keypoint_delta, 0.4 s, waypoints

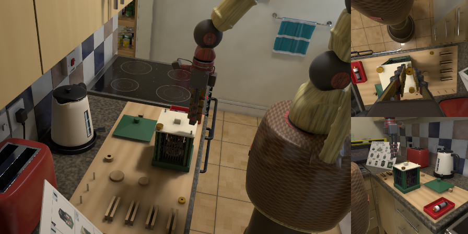R 122 579 917, -1 100 -1, -26 -1 -97, 22. Camera 1738, 6 54 84, 99 -11 0

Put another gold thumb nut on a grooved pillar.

R500500503496500495505501513
